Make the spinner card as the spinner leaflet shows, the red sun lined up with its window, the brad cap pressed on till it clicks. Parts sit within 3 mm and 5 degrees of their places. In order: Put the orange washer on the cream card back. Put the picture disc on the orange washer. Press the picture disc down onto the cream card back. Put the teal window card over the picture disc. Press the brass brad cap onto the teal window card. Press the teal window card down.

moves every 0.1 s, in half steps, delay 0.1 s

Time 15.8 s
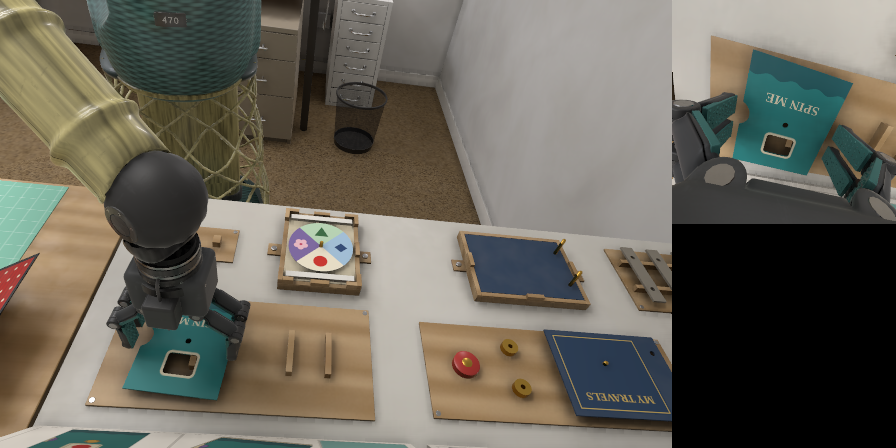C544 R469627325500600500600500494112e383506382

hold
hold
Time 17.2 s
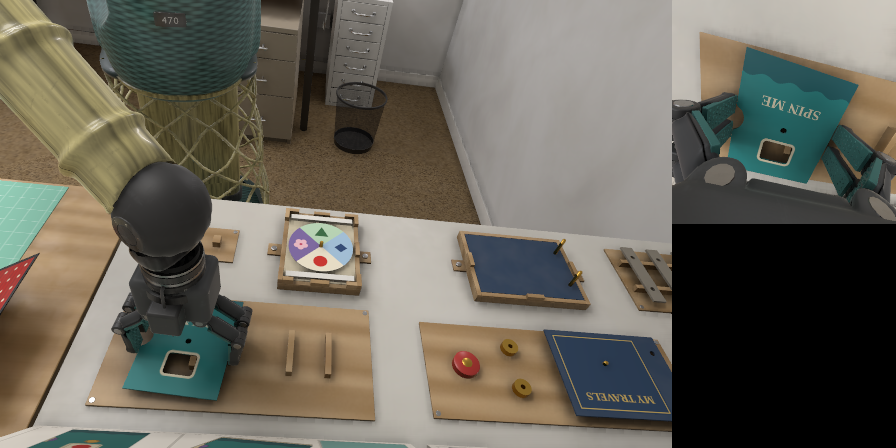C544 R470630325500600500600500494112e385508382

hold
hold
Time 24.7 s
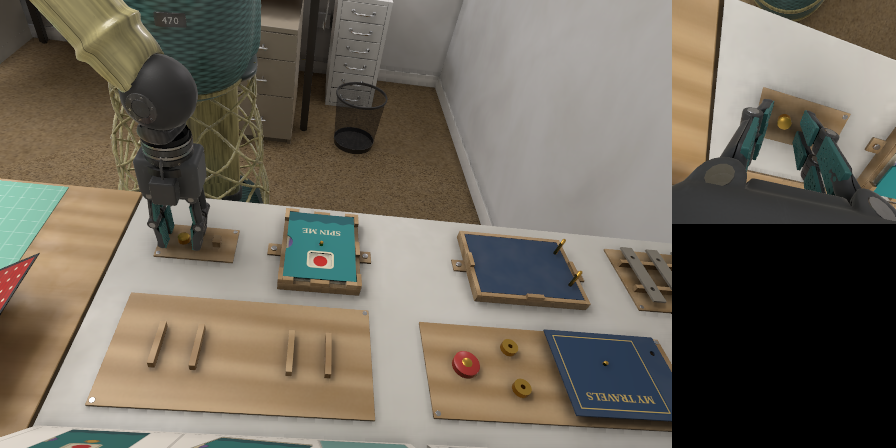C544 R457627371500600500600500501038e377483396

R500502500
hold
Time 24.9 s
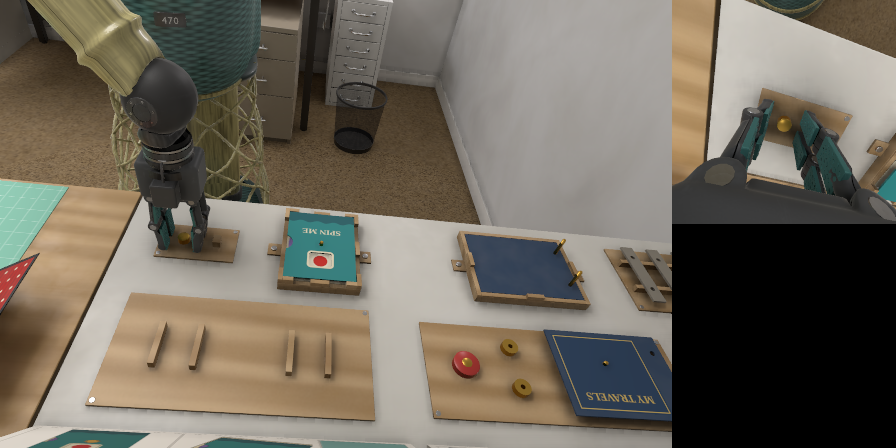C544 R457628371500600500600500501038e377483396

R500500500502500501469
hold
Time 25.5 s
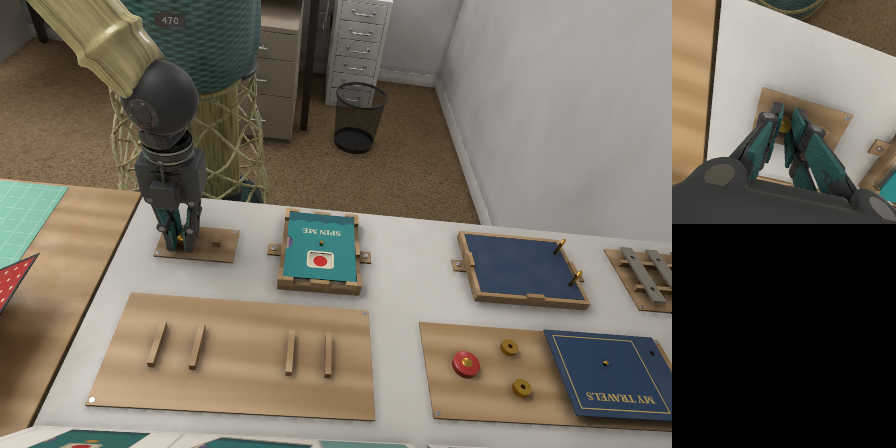C544 R457628371500600500600500501013e377483396

R506466500e485488508
R530454499e501486511
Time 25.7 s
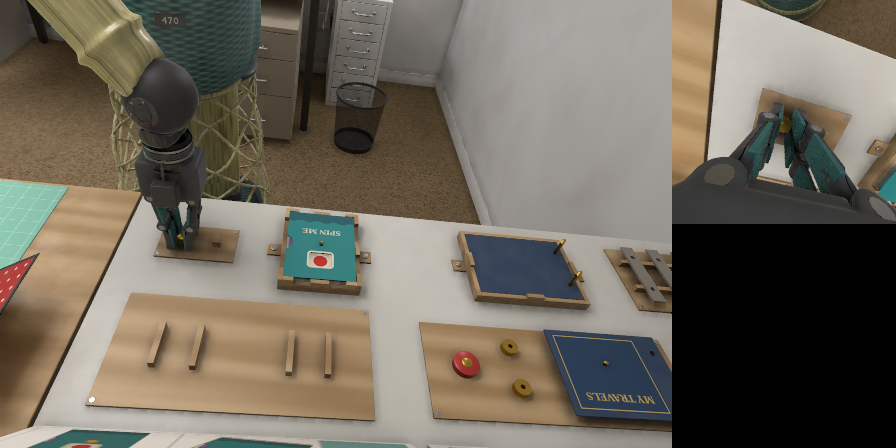C544 R457626371500600500600500501013e375482396

R560456501e526492509
R587468501e553504503
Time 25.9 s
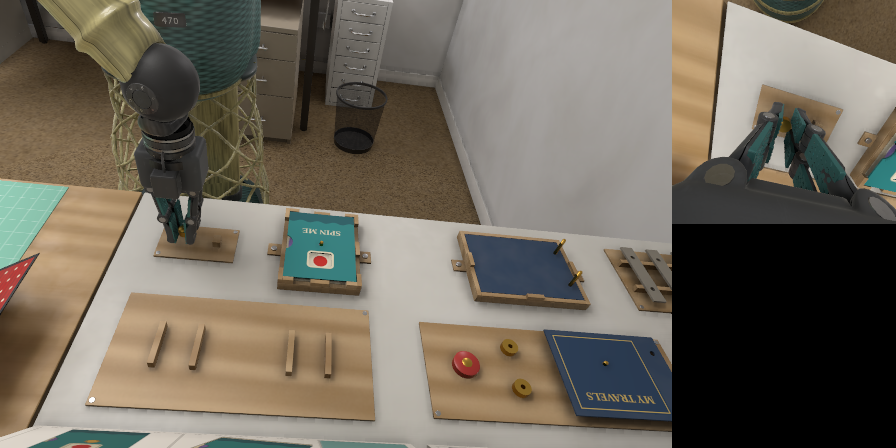C544 R461620371500600500600500501013e378481398

R598480500e565512498
R601488500e571518498
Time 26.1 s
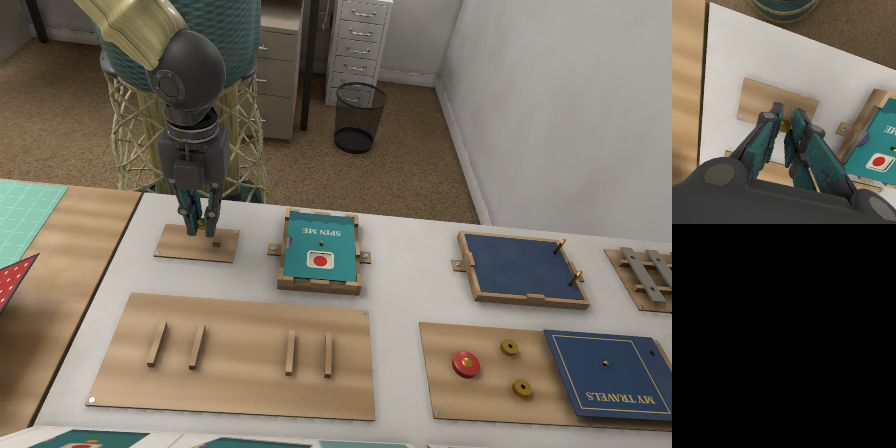C544 R471617371499600500600501501013e385482397

R601492500e572522499
R603498499e577528500
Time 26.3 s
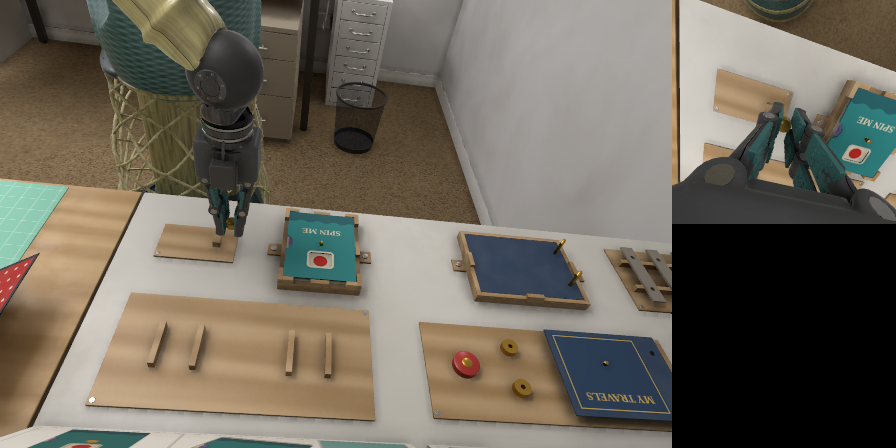C544 R481616371499600501600501501013e393485397

R603502499e577530500
R598506500e575532501
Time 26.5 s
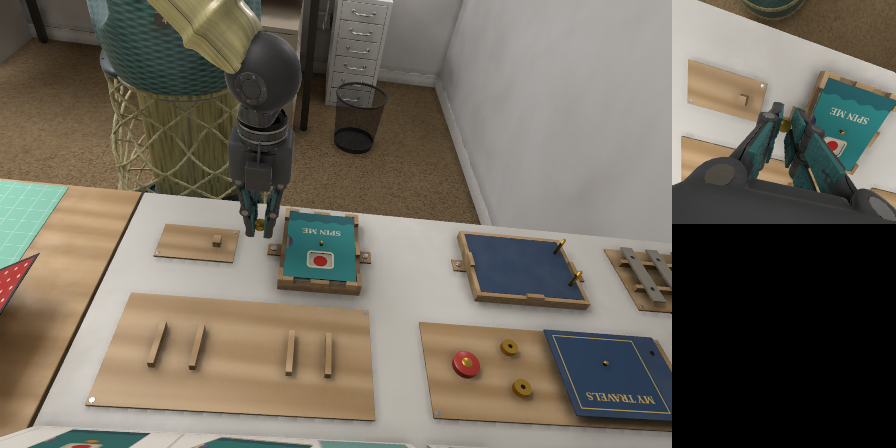C544 R493616371499600501600501501013e401488397

R592510500e570534502
R568514501e554530502
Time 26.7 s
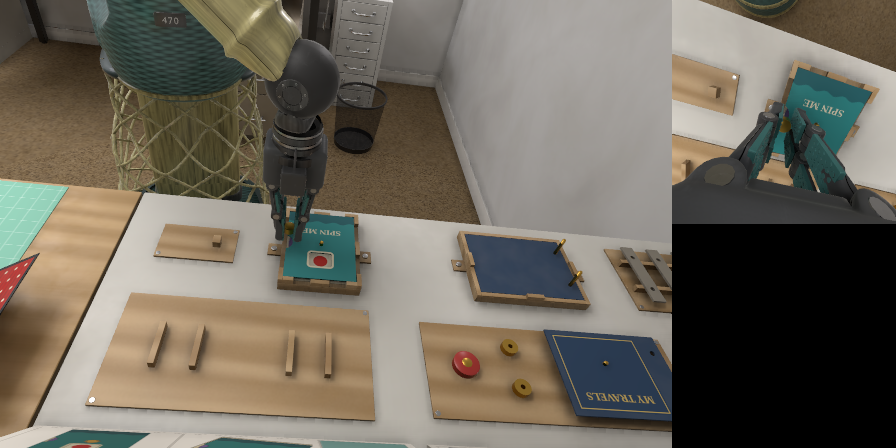C544 R503617371499600501600501501013e409492397

R543516500e534522500
R518510500e514512499
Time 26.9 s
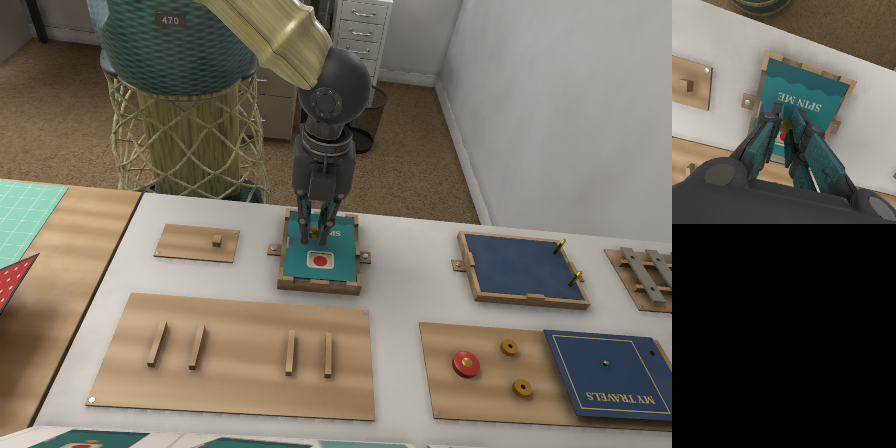C544 R510619371499600501600501501013e414495398

hold
hold
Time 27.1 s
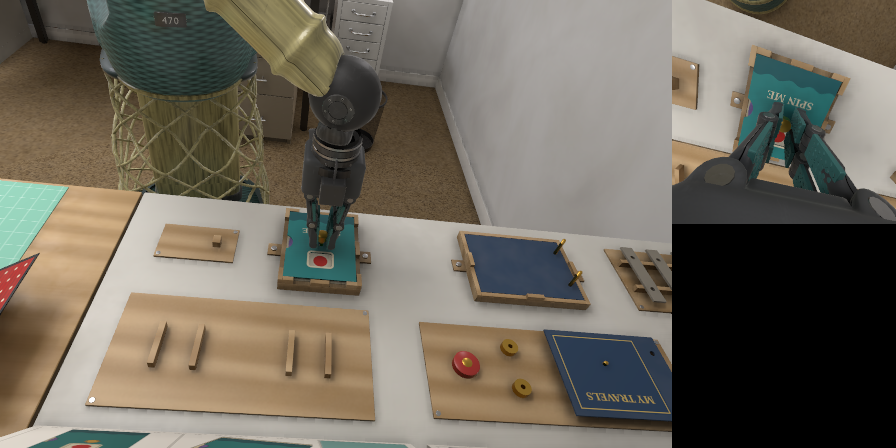C544 R511620371500600500600500501013e414495397

R500500500
R500504500
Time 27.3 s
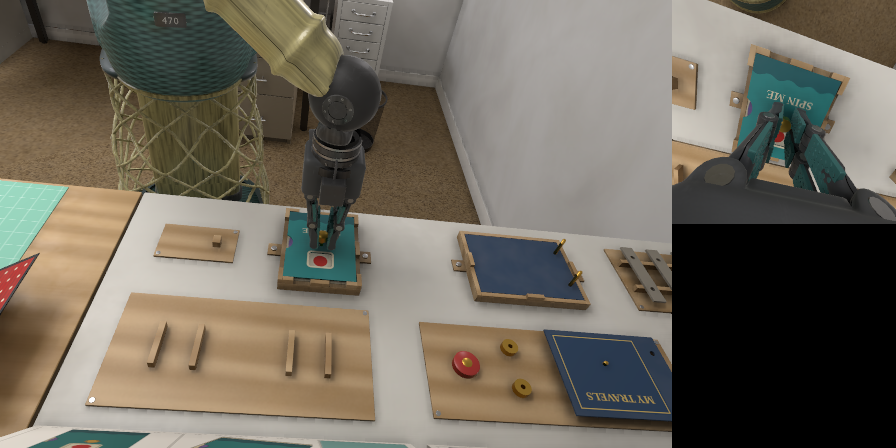C544 R511620371500600500600500501013e414495397

R498506499
R498508499
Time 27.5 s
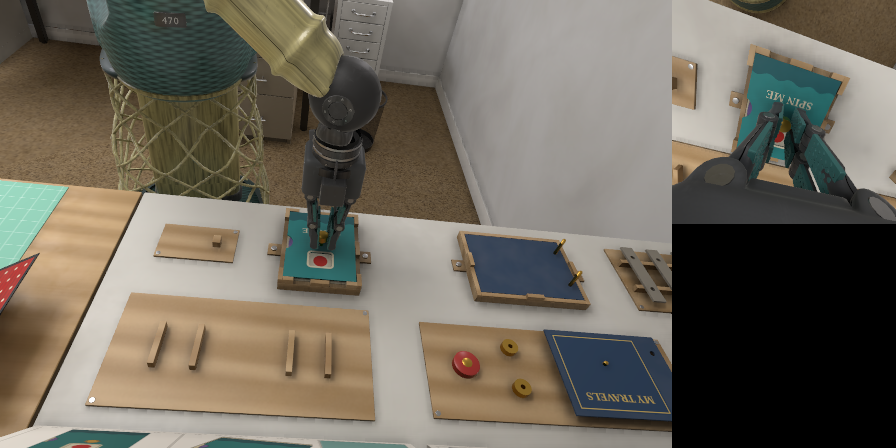C544 R511620371500600500600500501013e414495397

R500508500
R500510500
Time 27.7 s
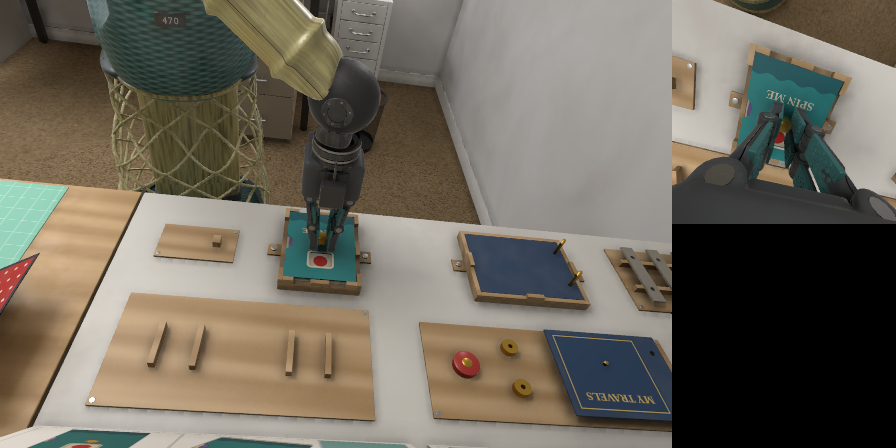C544 R511621371500600500600500501013e415496397

R500510500
R500510500
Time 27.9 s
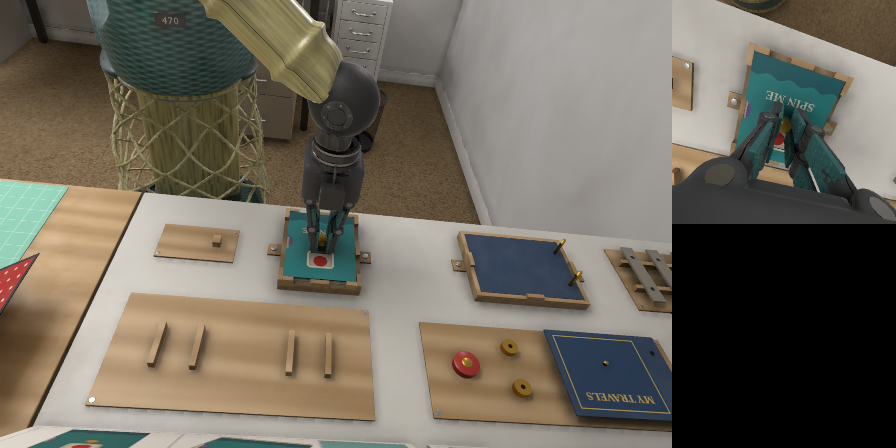C544 R511622371500600500600500501013e415496397

R500510500
R500512500
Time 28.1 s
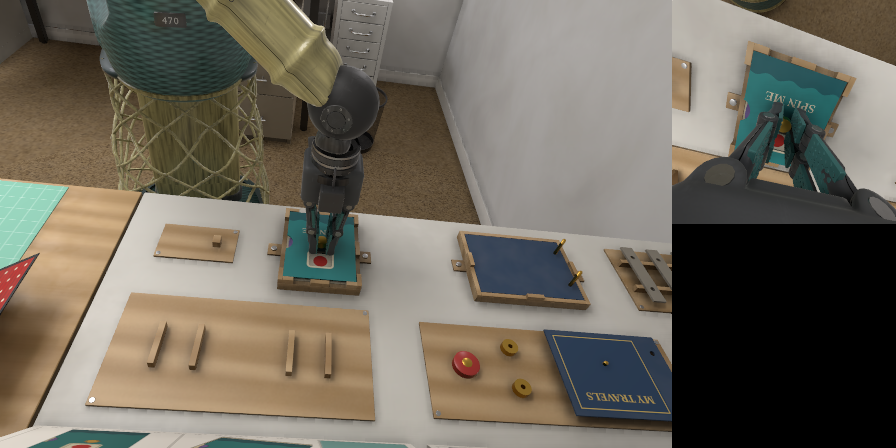C544 R511623371500600500600500501013e415497397

R500516500
hold
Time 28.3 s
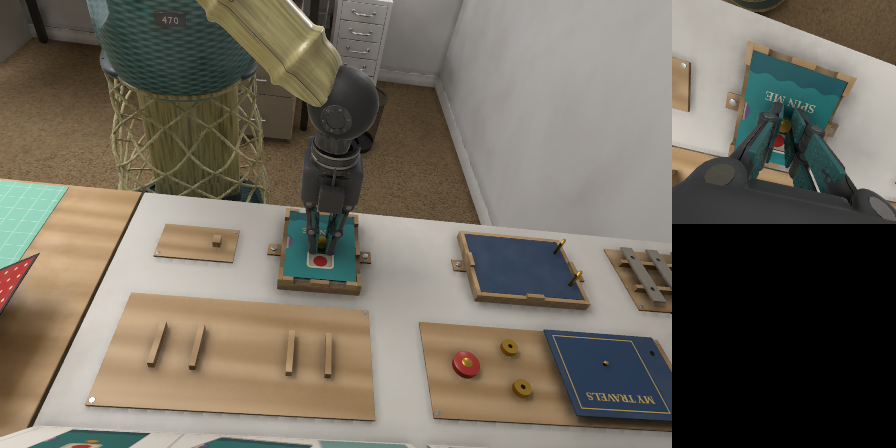C544 R511623371500600500600500501013e415497397

R500500500
hold
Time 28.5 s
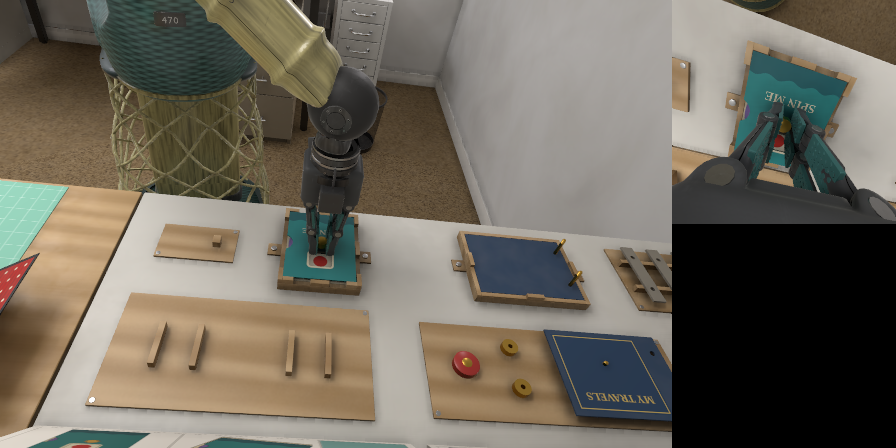C544 R511623371500600500600500501013e415497397

hold
hold
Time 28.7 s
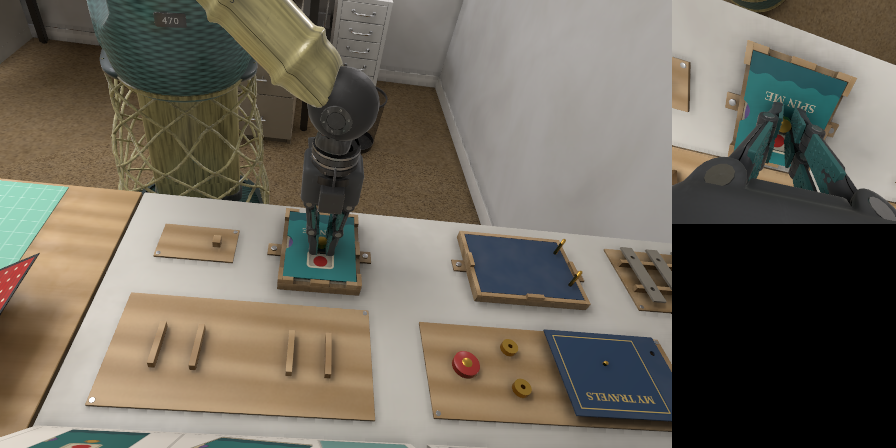C544 R511623371500600500600500501013e415497397

hold
hold
R500502500500500500521
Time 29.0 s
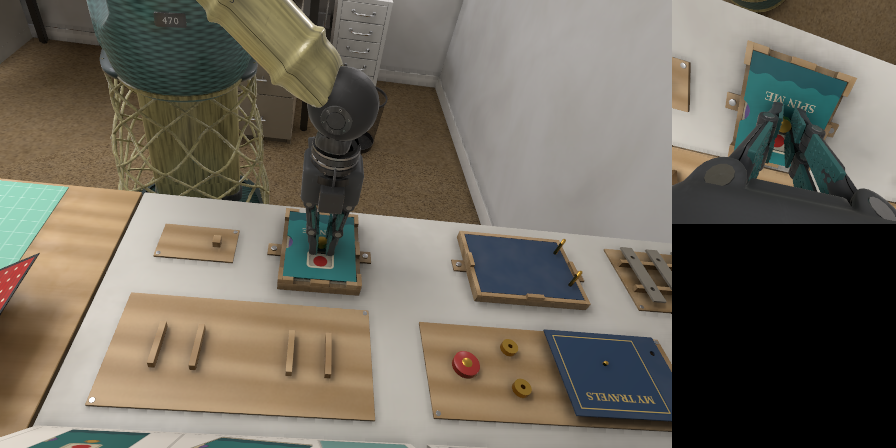C544 R511623371500600500600500501013e415497397

hold
hold
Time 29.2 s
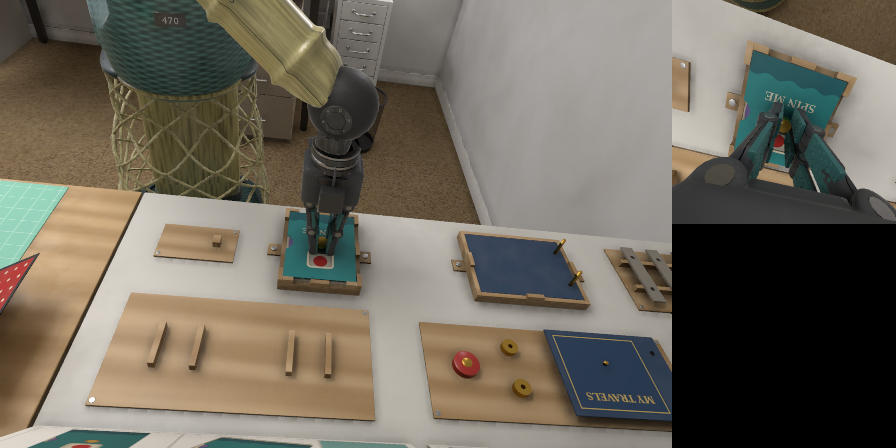C544 R511623371500600500600500501027e415497397

hold
R500496500500500500535
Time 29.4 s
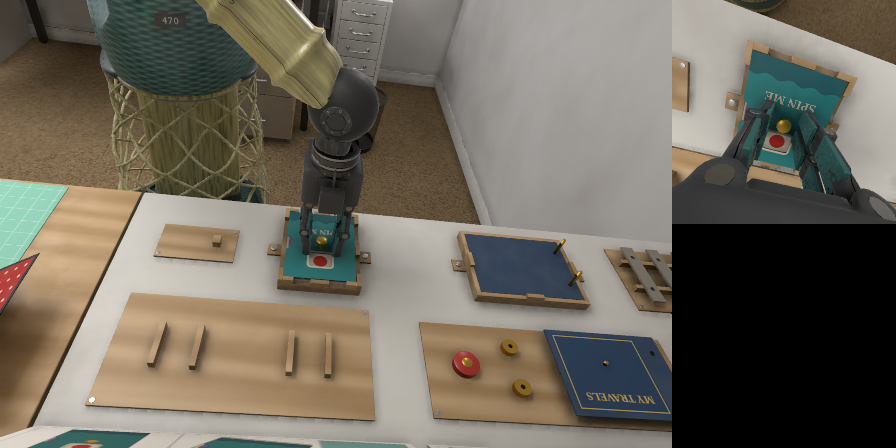C544 R511623371500600500600500501034e416497397

R500484500
R502468501
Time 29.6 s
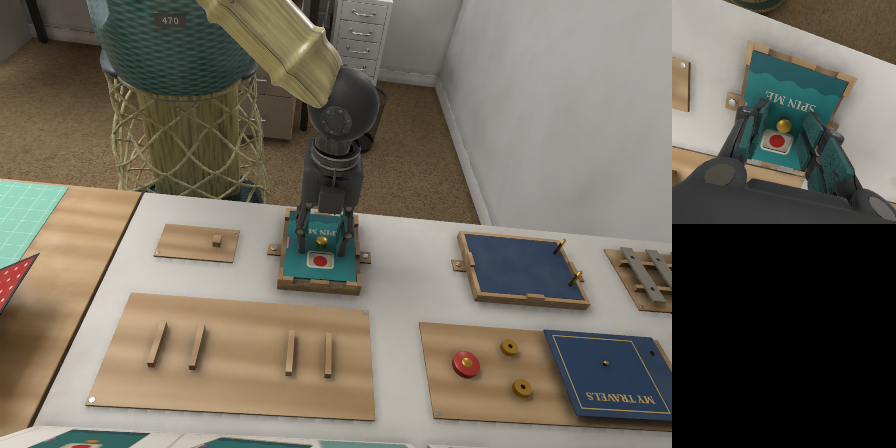C544 R511621371500600500600500501070e415496397

R500444506
R500426513e478462516
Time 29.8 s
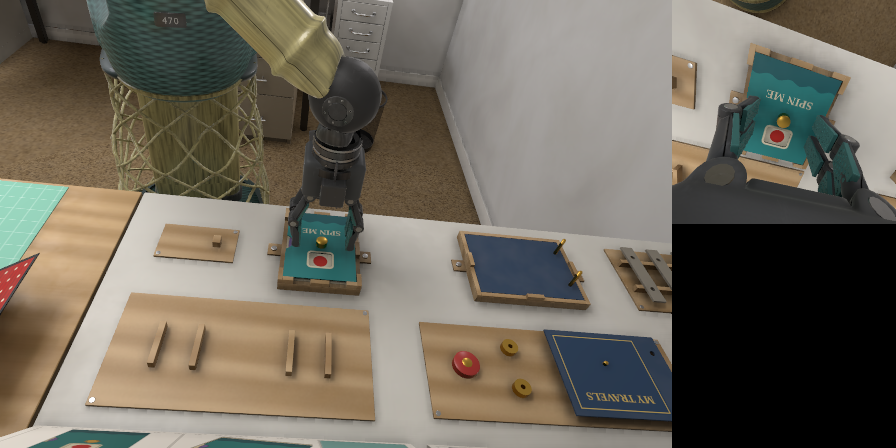C544 R511617371500600500600500501069e414493399

R499418520e474458518
R500422524e479458521
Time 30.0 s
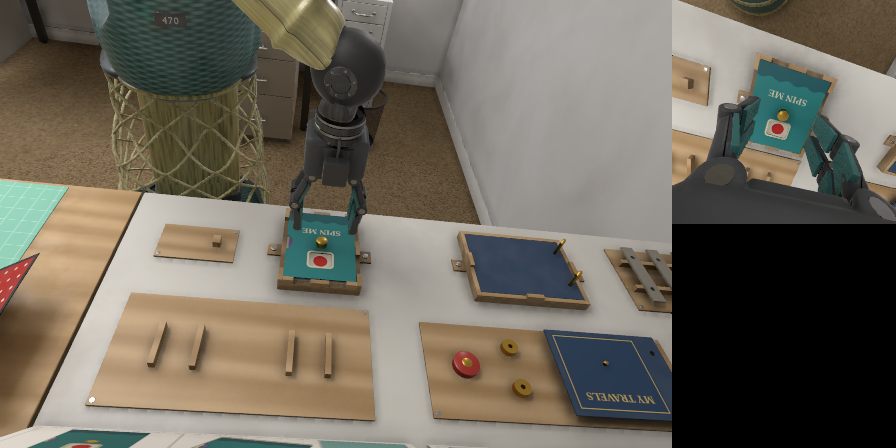C544 R511608373500600500600500501069e411488401

R501440520500500500500e484466518
R501460511
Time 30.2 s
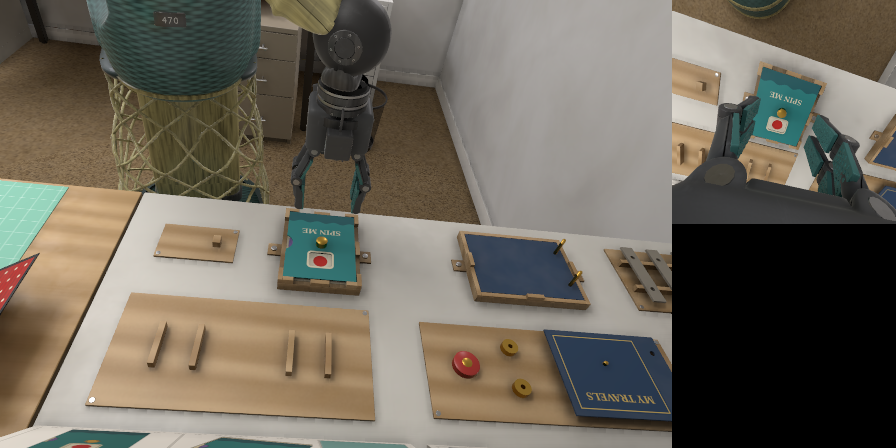C544 R511601375500600500600500501069e409484403

R500480503
hold
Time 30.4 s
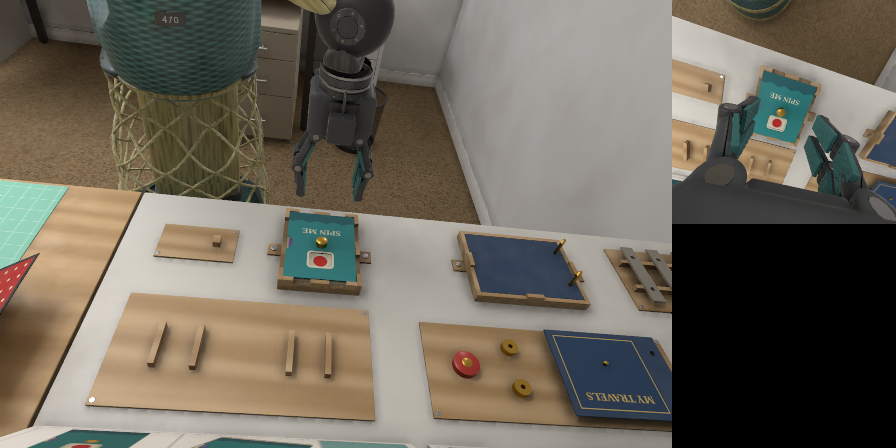C544 R511598376500600500600500501069e409483404

hold
hold
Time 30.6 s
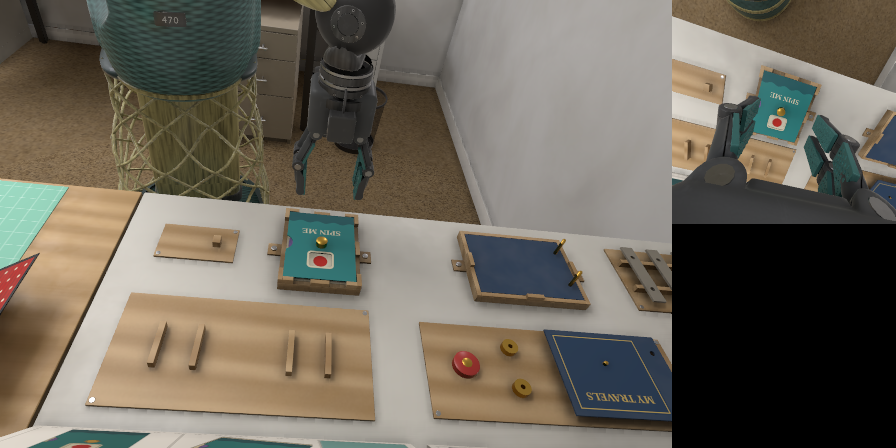C544 R511598376500600500600500501069e409483404

hold
hold
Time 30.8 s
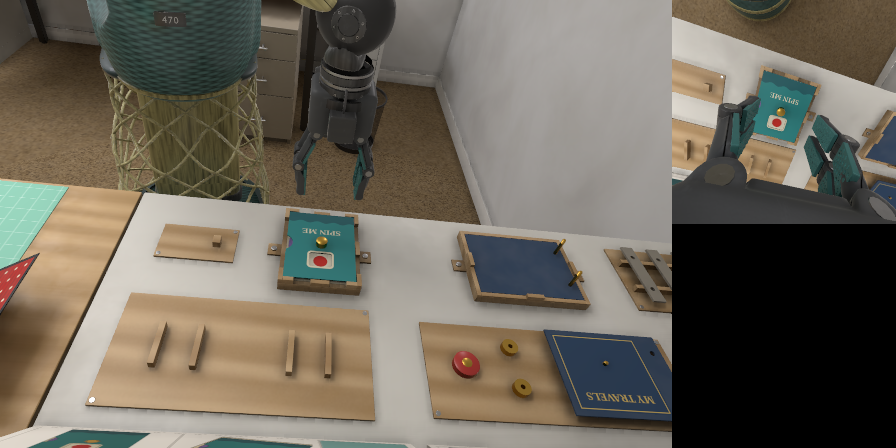C544 R511598376500600500600500501069e409483404

hold
hold
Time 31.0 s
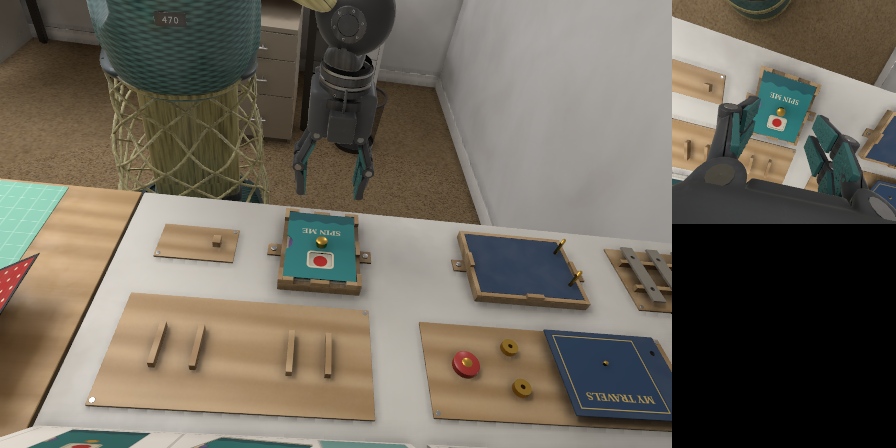C544 R511598376500600500600500501069e409483404

hold
hold
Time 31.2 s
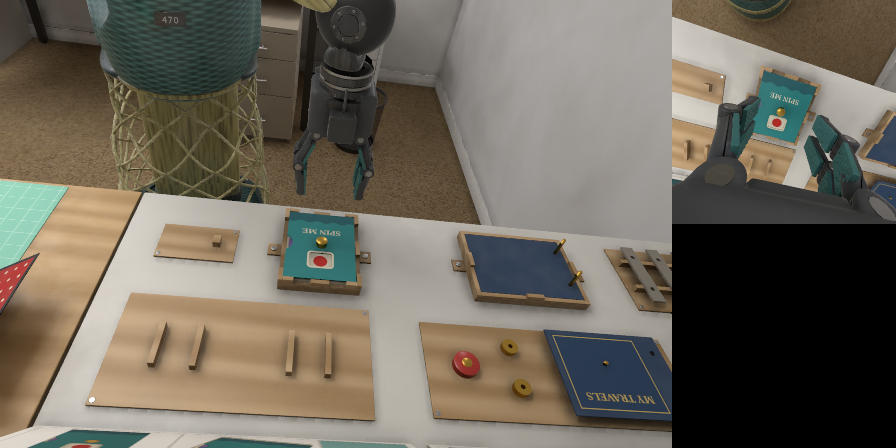C544 R511598376500600500600500501069e409483404

done
